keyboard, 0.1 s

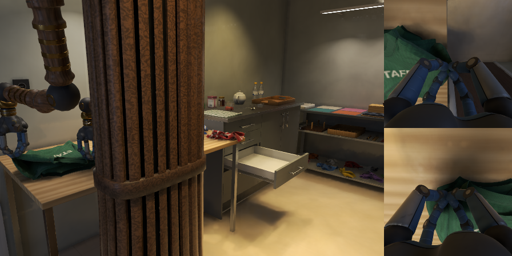R -533 476 1373, 0 100 0, -100 0 -2, 4, tips 0 -13 173, 7 -1 170, 3 11 172, -9 -2 171. L -808 390 1177, -1 100 0, 1 0 -100, 7, tips 0 14 174, 12 1 173, 0 -13 173, -13 0 173. Base. Camera 1319, 0 22 98, 100 0 0

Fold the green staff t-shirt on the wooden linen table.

R> r3 w1 x4 L> x7
